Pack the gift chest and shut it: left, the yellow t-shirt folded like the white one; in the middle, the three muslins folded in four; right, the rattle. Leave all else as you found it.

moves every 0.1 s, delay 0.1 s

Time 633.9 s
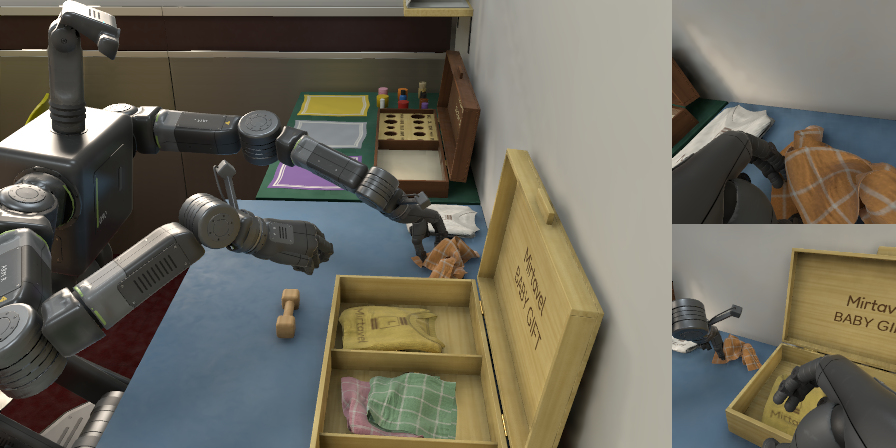C528 R478646489512582556599485501034t515522624i524571626m506571626r490540566l479539559e388638417 L545689562522597487429506429033t515477624i524429625m506429625r490460566l479461559e451631593

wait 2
L498501502
L498498502t499500501
L498495503
L497492503
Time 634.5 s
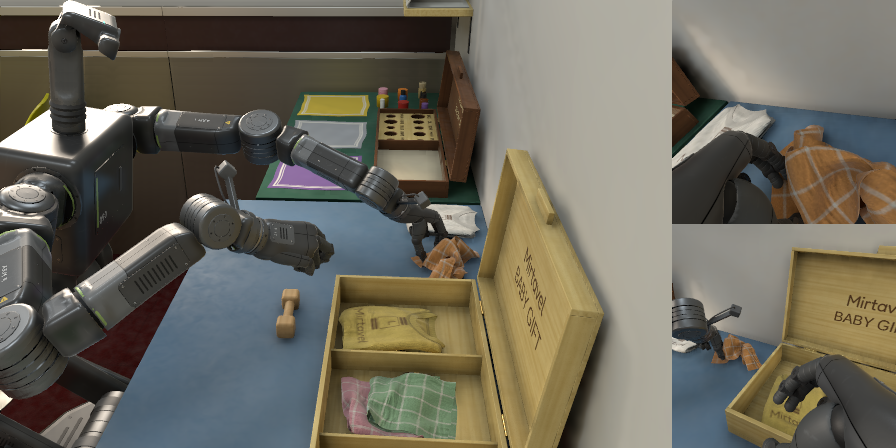C528 R478646488512582556599485501034t515522624i524571626m506571626r490540566l479539559e388638417 L545689562521597487429506430033t516477624i524429625m506429625r490460566l479461559e451631594

L496490503500502499500
L496491503500504500500
L496493504500507500500t501500499
L497495504500510500500
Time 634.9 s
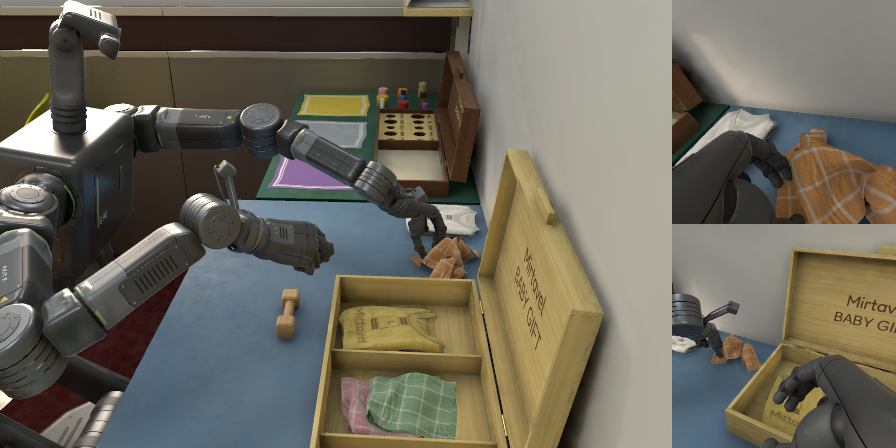C528 R478646488512582556599485501034t515522624i524571626m506571626r490540566l479539559e388638417 L544686563521597486427506432033t514477625i524429625m506429625r490460566l479461559e452627600

L497495503500514500500
L496496502499516500500
L497496502499517500500
L497497502500516500500
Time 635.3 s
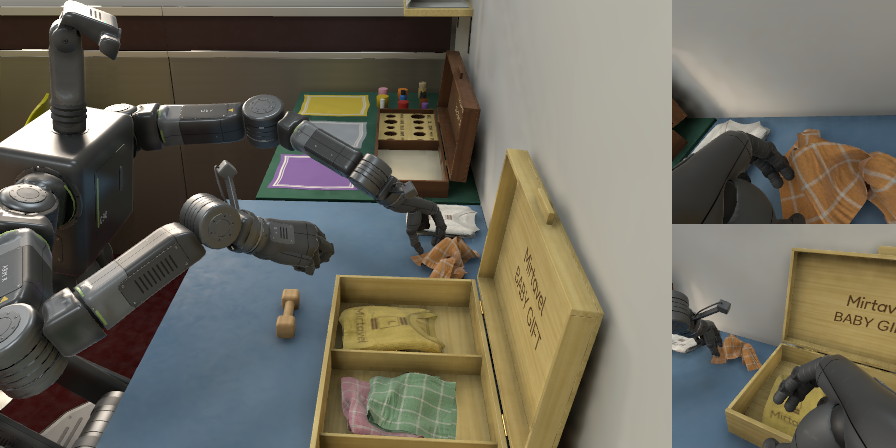C528 R478646488512582556599485501034t515522624i524571626m506571626r490540566l479539559e388638417 L543684563519597483416507446033t515477624i524429625m506429625r490460566l479461559e452626608

L498498502500512500500
L498499502500509500500e500498507
hold
hold
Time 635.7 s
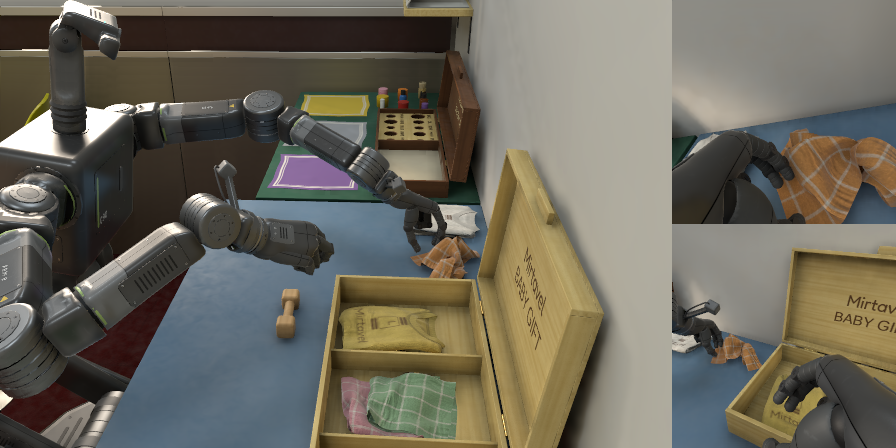C528 R478646488512582556599485501034t515522624i524571626m506571626r490540566l479539559e388638417 L543684564515597480407507464033t515477624i524429625m506429625r490460566l479461559e451625614

hold
L498503501499499500500
L498508502499498500500
L498510502499497501500
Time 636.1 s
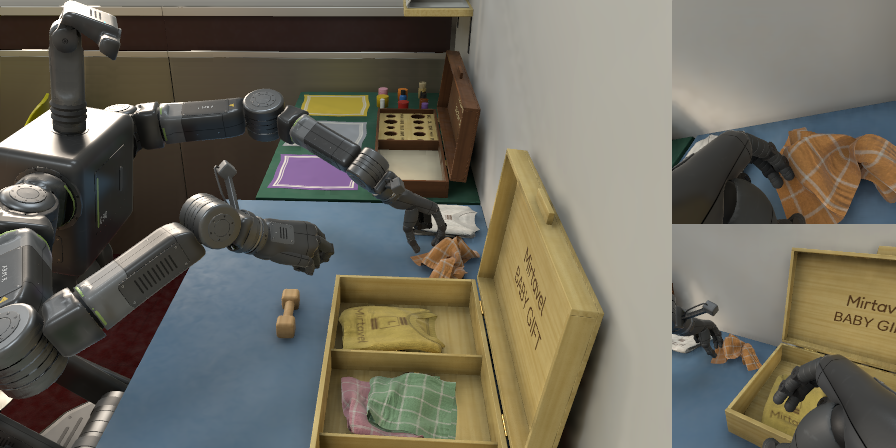C528 R478646488512582556599485501034t515522624i524571626m506571626r490540566l479539559e388638417 L542685564515597479407506463033t515477624i524429625m506429625r490460566l479461559e451625614

L498509502500497501500
L498505502500498500500
hold
hold
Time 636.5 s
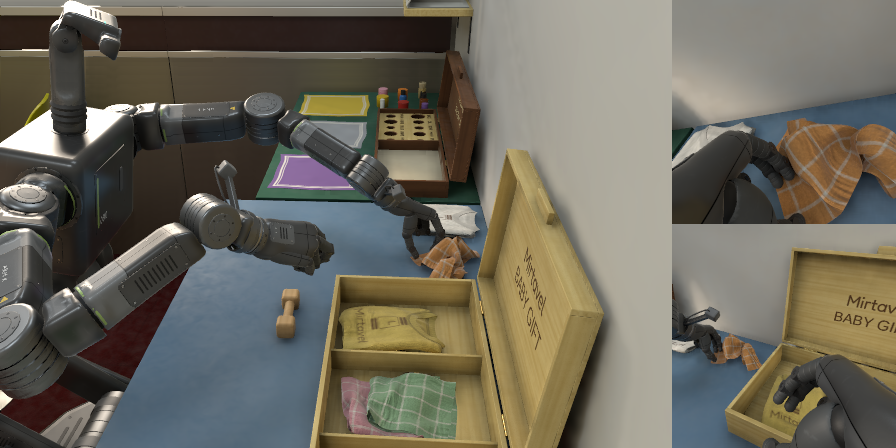C528 R478646488512582556599485501034t515522624i524571626m506571626r490540566l479539559e388638417 L542688564515597479409506460033t515477624i524429625m506429625r490460566l479461559e451627614

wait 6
L499500502
L499501502
L499502501
L499502501
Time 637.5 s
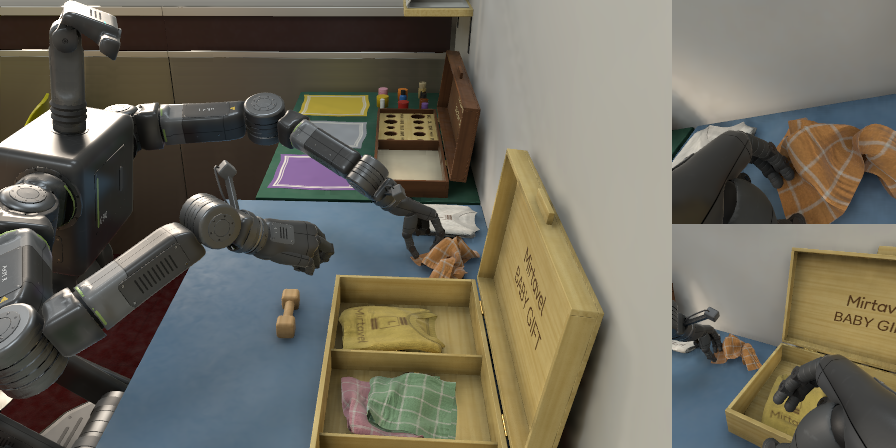C528 R478646488512582556599485501034t515522624i524571626m506571626r490540566l479539559e388638417 L542689565515597479409506460033t515477624i524429625m506429625r490460566l479461559e451627614

L499503501
hold
Lt499501501
hold
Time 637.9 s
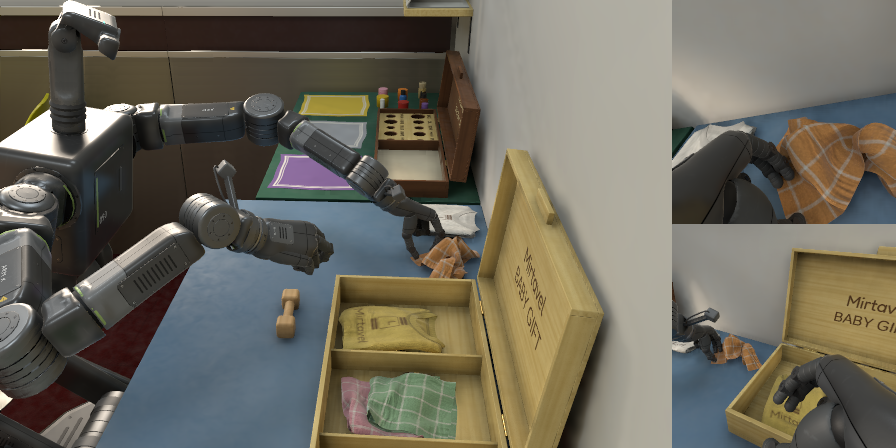C528 R478646488512582556599485501034t515522624i524571626m506571626r490540566l479539559e388638417 L542689565515597479409506460033t516477624i524429625m506429625r490460566l479461559e451628614

hold
Lt499496500i500505500m500505500
Lt499495500
Li500505500m500505500
Lt499495500i500505500m500505500
